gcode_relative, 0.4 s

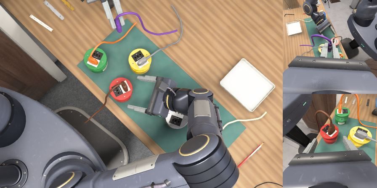R 386 -128 72, -28 78 -56, 94 34 0, 87. L 472 1 278, -37 -62 -69, -86 51 0, 13. Camera 239 -263 1034, 16 12 -98, 61 -79 0

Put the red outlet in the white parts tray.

T1 G91 G1 X-14.2 Y37.8 Z-27.9
T2 G91 G1 X0.0 Y0.0 Z0.0 A0.0 B0.0 C0.0 S0.0
